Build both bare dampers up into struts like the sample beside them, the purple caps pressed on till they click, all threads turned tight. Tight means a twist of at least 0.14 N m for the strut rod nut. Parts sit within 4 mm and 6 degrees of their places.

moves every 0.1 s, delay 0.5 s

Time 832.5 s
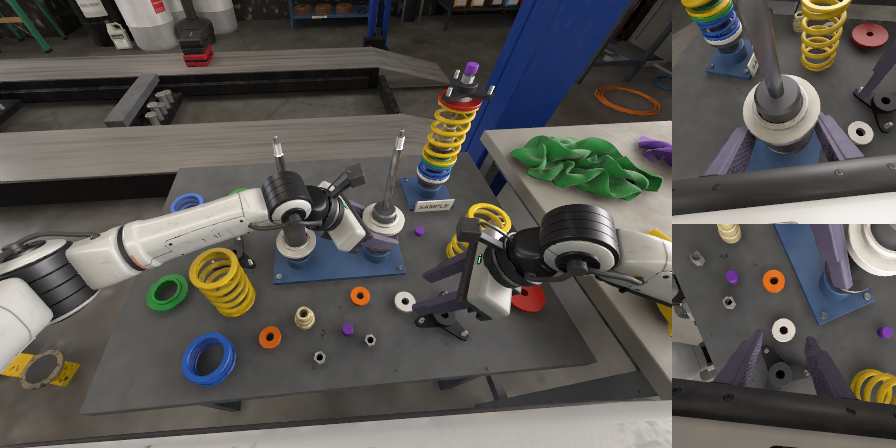C552 R541625302465592517545500589061e630563252 L526620335564571531544500410072e414575284 E497552

L494502495500486500500
L494503494500491500500
L494504494500495500500
L495507494
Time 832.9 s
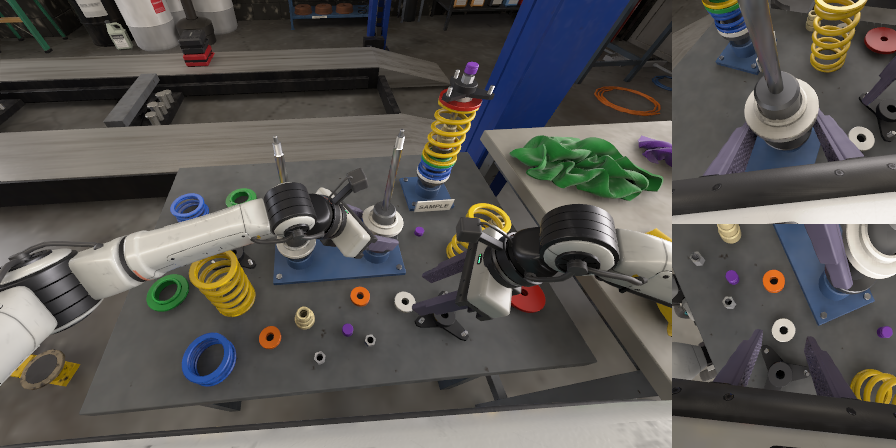C552 R541625302465592517545500589061e629563252 L524620335558571540557500418072e414579282 E497552

L495508494
L494508494
L494508494
L495508494
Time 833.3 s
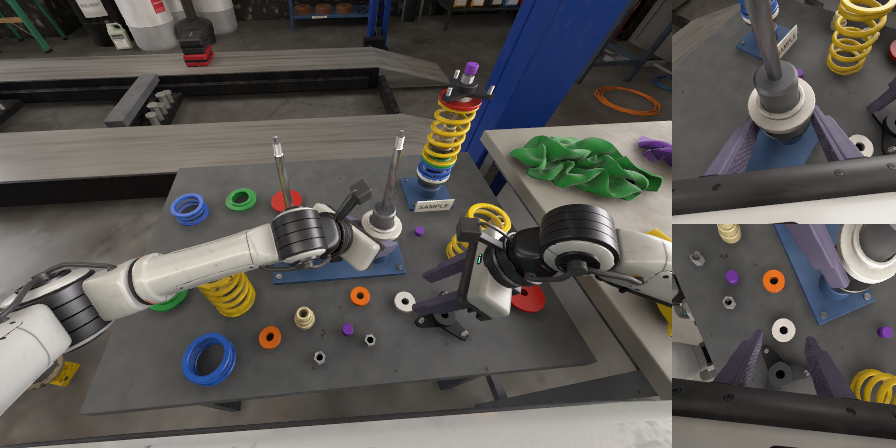C552 R541625302465592517545500589061e629563252 L522621332549571551572500431072e417584279 E497552

L497505496
hold
hold
R500500500500500500538 L493491494
